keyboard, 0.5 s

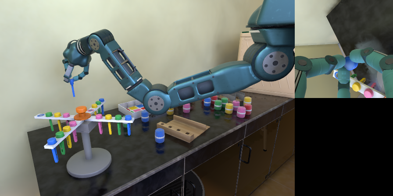R -316 152 749, -53 78 34, 66 63 -42, 12, tips 0 -7 147, 16 9 152, -15 9 152. Base. Camera 475, -1 32 95, 100 4 0

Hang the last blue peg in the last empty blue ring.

> a71 f5 s81 q8 x12
